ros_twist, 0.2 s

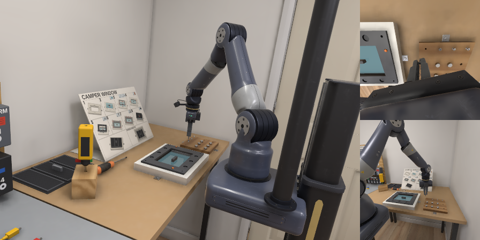R 405 -295 87, 0 -1 -100, 30 -95 1, 8. Base. Camera -28 899 481, 37 -90 -25, -91 -40 11

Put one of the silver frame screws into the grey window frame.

twist: {linear: {x: -0.162, y: 0.155, z: 0.015}, angular: {x: -0.01, y: -0.01, z: -0.47}}
gripper: {position: 0.000}
cmd_vel: {linear: {x: 0.000, y: 0.000}, angular: {z: 0.00}}
